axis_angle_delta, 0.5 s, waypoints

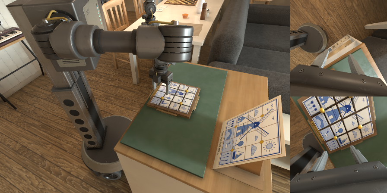R 420 -108 132, 1 -1 -100, 80 -60 1, 71. L 379 330 206, 0 0 -100, 97 26 0, 62. Base. Camera 380 -764 724, -5 72 -70, 100 1 -7

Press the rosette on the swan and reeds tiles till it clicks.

right position: -1.7 -3.4 5.1; rotation: -0.41 0.90 -0.14 0.3; gripper: 8.0
left position: 0.0 0.0 -0.1
base: 0.0 0.0 0.0
